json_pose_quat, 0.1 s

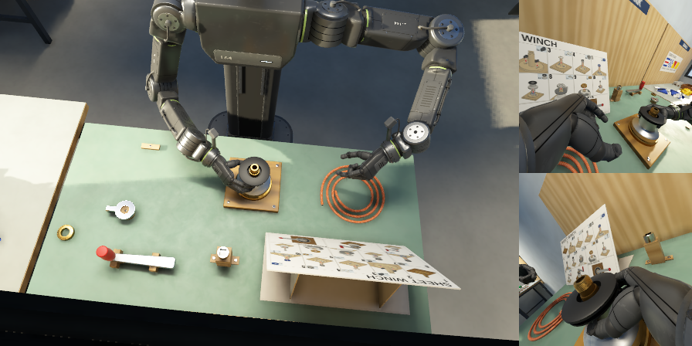R 417 43 864, -16 93 -32, 99 17 -1, 53, tips 12 6 105, 17 72 105, 3 72 105, -10 70 102, -22 76 91. L 398 292 950, -21 -80 -57, -97 26 -1, 25, tips 13 -13 105, 13 -65 106, 6 -37 62, -8 -34 55, -18 -33 50. Camera 840 64 1819, -41 0 -91, -9 100 4
{"right": {"position": [0.417, 0.043, 0.864], "rotation": [0.446, -0.526, -0.621, -0.373], "gripper": 0.053, "thumb": [0.012, 0.006, 0.105], "index": [0.017, 0.072, 0.105], "middle": [0.003, 0.072, 0.105], "ring": [-0.010, 0.070, 0.102], "little": [-0.022, 0.076, 0.091]}, "left": {"position": [0.398, 0.292, 0.950], "rotation": [0.367, 0.539, -0.703, 0.285], "gripper": 0.025, "thumb": [0.013, -0.013, 0.105], "index": [0.013, -0.065, 0.106], "middle": [0.006, -0.037, 0.062], "ring": [-0.008, -0.034, 0.055], "little": [-0.018, -0.033, 0.050]}}

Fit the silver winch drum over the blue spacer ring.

{"right": {"gripper": 0.054, "thumb": [0.012, 0.005, 0.105], "index": [0.017, 0.073, 0.106], "middle": [0.003, 0.073, 0.105], "ring": [-0.010, 0.072, 0.102], "little": [-0.022, 0.077, 0.091]}, "left": {"gripper": 0.026, "index": [0.013, -0.066, 0.106], "middle": [0.006, -0.037, 0.061], "ring": [-0.008, -0.033, 0.055]}}
